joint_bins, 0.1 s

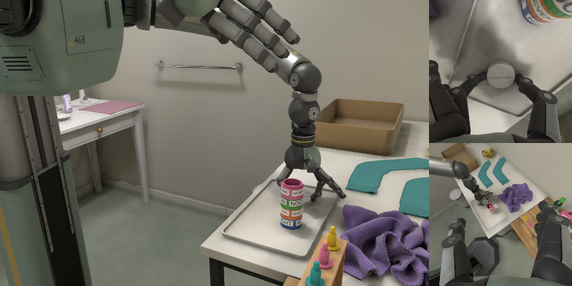R joints 88 75 -58 134 -64 7 -153, 499 -180 444, 50 56 -66, 68 -73 -10, 126, tips 0 -75 145, 23 74 147, 0 74 147, -23 74 147. L joints 80 23 -110 71 -63 -1 150, 586 167 22, 1 -1 -100, -98 -18 -1, 48, tips 0 34 145, 23 -102 129, 0 -31 147, -23 -99 132. Torso joints 812. Camera 584 -709 473, -24 91 -33, 97 24 -4

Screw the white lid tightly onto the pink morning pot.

128 128 128 128 128 128 128 255 128 128 128 128 128 128 128 128 128 128 128 128 131 130 130 133 124 128 130 61 128 121 125 128 130 130 128 136 122 128 131 130 128
